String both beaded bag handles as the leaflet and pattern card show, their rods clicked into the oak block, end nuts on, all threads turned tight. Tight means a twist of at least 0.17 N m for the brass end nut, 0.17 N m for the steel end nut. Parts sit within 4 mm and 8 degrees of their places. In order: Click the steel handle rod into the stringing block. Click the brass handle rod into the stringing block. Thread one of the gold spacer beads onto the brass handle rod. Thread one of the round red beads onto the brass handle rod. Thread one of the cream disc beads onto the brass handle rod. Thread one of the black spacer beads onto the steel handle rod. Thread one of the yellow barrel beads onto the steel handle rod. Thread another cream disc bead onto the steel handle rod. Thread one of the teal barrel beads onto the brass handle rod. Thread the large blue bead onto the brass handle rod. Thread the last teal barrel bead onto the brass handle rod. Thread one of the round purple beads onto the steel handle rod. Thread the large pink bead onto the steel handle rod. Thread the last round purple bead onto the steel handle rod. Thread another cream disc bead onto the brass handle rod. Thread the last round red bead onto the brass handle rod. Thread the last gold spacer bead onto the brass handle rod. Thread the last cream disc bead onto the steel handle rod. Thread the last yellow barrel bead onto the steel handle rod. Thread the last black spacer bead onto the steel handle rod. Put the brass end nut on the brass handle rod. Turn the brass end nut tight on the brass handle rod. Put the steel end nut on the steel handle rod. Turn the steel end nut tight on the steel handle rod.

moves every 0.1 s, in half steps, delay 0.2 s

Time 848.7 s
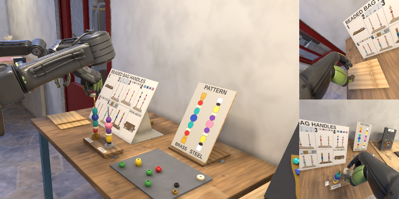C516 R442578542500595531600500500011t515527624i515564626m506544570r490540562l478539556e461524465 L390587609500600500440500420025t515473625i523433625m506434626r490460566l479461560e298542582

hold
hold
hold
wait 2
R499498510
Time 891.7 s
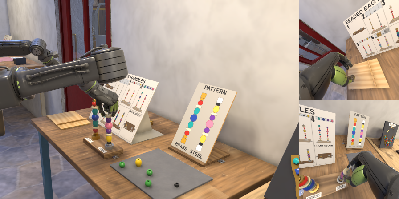C516 R460594523500595531600500500013t515525624i515563626m506543570r490541562l479540556e472533442 L390587609500600500440500420025t515473625i523433625m506434626r490460566l479461560e297542582

R526512454
R542530448i500505500m500500502r500500502
R553544443m500500502l500500501e507526429
R557550442m500500503r500499501e502526427
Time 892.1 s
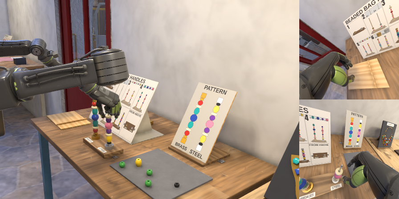C516 R463594516500595531600500500022t515521624i515572626m506543571r490541564l478540558e473534434 L389587609500600500440500420025t515473625i523433625m506434626r490460566l479461560e297542582

R555550442r500499501l501500501e499528430
R557550442e495530430
R559550444r500500501l501499501e491528435
R555552444e490524439
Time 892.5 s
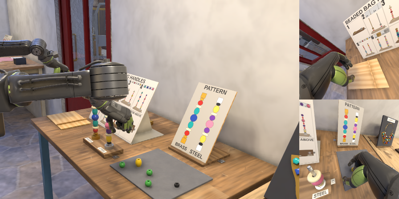C516 R476605503500595531600500501024t515520624i515574626m506543574r490540565l478540559e474540418 L390587609500600500440500420025t515473625i523433625m506434626r490460566l479461560e297542582

R548548453
R538548465
R521536479
R509520493
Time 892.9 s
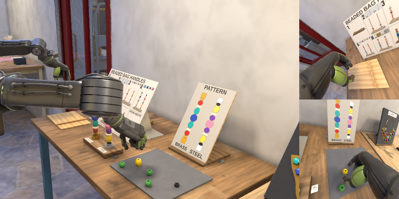C516 R488617492500595531600500501024t515520624i516574626m506543574r490540566l479539560e472546405 L390587609500600500440500420025t515473625i523433625m506434626r490460566l479461560e298541582

R500508500
hold
hold
hold
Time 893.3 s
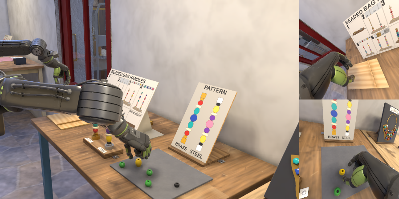C516 R491623490500595531600500501024t515520624i516574626m506543574r490540566l479539560e472548403 L390587609500600500440500420025t515473625i523433625m506434626r490460566l479461560e298541582

hold
hold
R498496500
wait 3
R500502502t500503499i500496499m500500499r500500499
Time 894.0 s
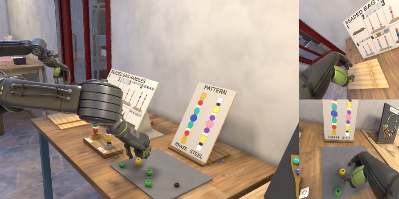C516 R491623490500595531600500500024t515520624i516574626m506543574r490540566l479539560e472548404 L390587609500600500440500420025t515473625i523433625m506434626r490460566l479461560e298541582

R501508508m500500498r500500498l500501498
R500516512t500502500m500501500r500500499l500500499
R500524514m500500499r500500499l500500499
R499524510t500501500m500500498r500500499l500500499
R501520504t500499501i499501501m500500501r500500501l500500501
